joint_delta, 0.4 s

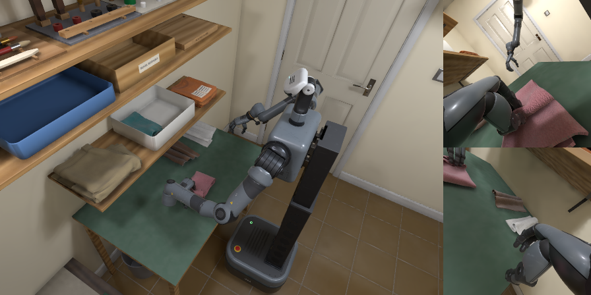R joints -7 86 -40 117 30 -14 36, 439 -344 99, 5 2 -100, 89 45 5, 48, tips 17 14 124, 27 79 125, 6 79 124, -15 79 121. L joints 14 36 -20 74 107 -78 -97, 468 181 42, -2 -49 -87, 3 87 -49, 3, tips 16 -29 123, 23 -47 124, 6 -49 126, -13 -48 121. Torso joints 748. Base. Camera -58 998 1365, 29 -64 -71, -88 -47 7

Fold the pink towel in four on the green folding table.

R500500500500500499500500t500500500i500500500m500500500r500500500 L483522477567446548553497t504467487i499518491m500512493r500500500 B500500500
